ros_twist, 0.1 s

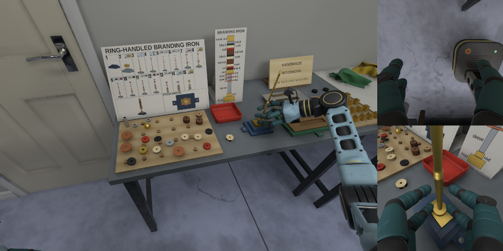R 570 -404 850, 52 66 -54, 78 -62 0, 26, tips 19 -21 131, 19 21 131, -19 17 132, -19 -18 133. L 250 369 789, 0 0 -100, 0 -100 0, 112, tips 19 66 131, 19 -66 131, -19 -66 131, -19 66 131. Base. Head -12 45. Camera 131 -17 1302, 69 -15 -71, -21 -98 0

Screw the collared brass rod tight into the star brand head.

right_twist: {linear: {x: 0.002, y: -0.006, z: -0.001}, angular: {x: -0.05, y: -0.01, z: -1.52}}
right_gripper: {position: 0.026}
right_thumb: {thumb_x: 0.000, thumb_y: 0.000, thumb_z: 0.000}
right_index: {index_x: 0.000, index_y: 0.000, index_z: 0.000}
right_middle: {middle_x: 0.000, middle_y: 0.000, middle_z: 0.000}
right_ring: {ring_x: 0.000, ring_y: 0.000, ring_z: 0.000}
left_twist: {linear: {x: 0.000, y: 0.000, z: 0.000}, angular: {x: 0.00, y: 0.00, z: 0.00}}
left_gripper: {position: 0.112}
left_thumb: {thumb_x: 0.000, thumb_y: 0.000, thumb_z: 0.000}
left_index: {index_x: 0.000, index_y: 0.000, index_z: 0.000}
left_middle: {middle_x: 0.000, middle_y: 0.000, middle_z: 0.000}
left_ring: {ring_x: 0.000, ring_y: 0.000, ring_z: 0.000}
cmd_vel: {linear: {x: 0.001, y: 0.000}, angular: {z: 0.01}}
head: {pan: 0.00, tilt: 0.00}
